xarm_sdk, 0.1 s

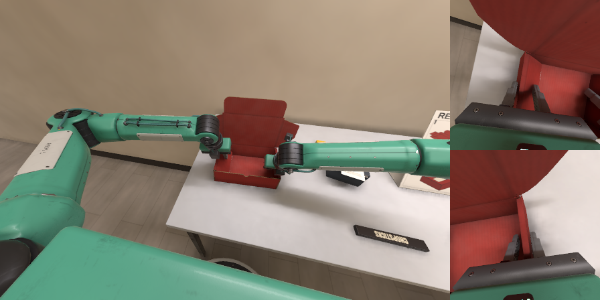R 568 -103 21, 48 5 -88, 7 -100 -1, 24. L 548 124 62, 34 -10 -93, 5 -99 13, 33. Base. Camera 130 18 541, 68 15 -72, 21 -98 0
right.set_servo_cartesian([568.4, -103.5, 21.1, -179.1, -28.7, 3.7])
right.set_gripper_position(188)
left.set_servo_cartesian([548.3, 124.4, 62.4, 172.3, -19.5, 5.6])
left.set_gripper_position(256)
base.move(0.0, 0.0, 0.0)

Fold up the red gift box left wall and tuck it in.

right.set_servo_cartesian([569.3, -103.7, 8.6, -179.3, -30.5, 3.6])
left.set_servo_cartesian([551.5, 122.8, 36.1, 178.6, -23.2, 3.9])
left.set_gripper_position(242)
base.move(0.1, -0.1, 0.0)
